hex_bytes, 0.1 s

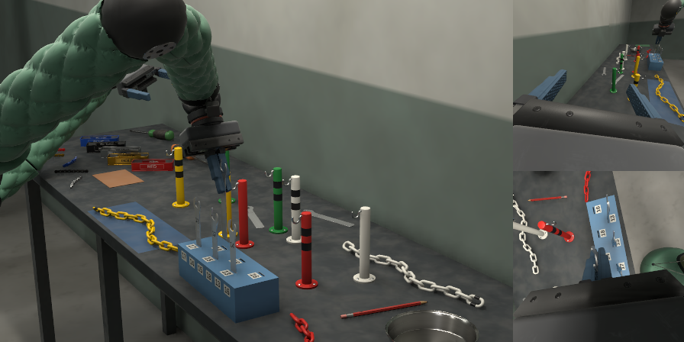R -75 500 1567, 23 87 -44, -88 -1 -48, 2. L -270 445 2296, 78 7 -62, -61 29 -74, 110. Camera 698, -1 29 96, 100 2 0

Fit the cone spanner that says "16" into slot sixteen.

8EA7FC88B7FC7F17FAFF38088058018027FF800000
